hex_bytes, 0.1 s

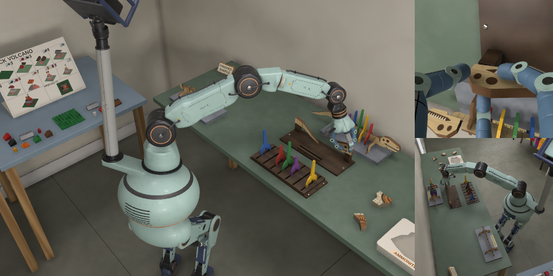R 514 1215 1383, 30 93 -20, -11 24 97, 36, tips 0 -26 147, 22 13 146, -22 13 147. Base. Camera 1282, -3 64 77, 100 5 0

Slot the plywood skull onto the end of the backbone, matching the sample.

800800800800800800CEB8008218007E67F280081A7F2800800800800
